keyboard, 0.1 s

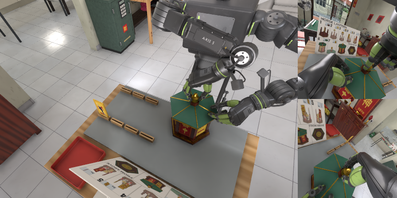R 138 506 421, -4 100 0, -98 -4 22, 19, tips 15 29 124, 24 63 126, 6 64 126, -10 43 56, -22 42 51. L 202 546 384, -73 52 44, 51 -1 86, 9, tips 16 -30 125, 15 -63 125, 6 -44 74, -10 -40 66, -21 -39 60. Base. Camera 732, -6 76 64, 100 8 0

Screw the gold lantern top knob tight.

R> x14 thumb 0 -14 5 index 1 6 2 middle 1 7 3 L> x1
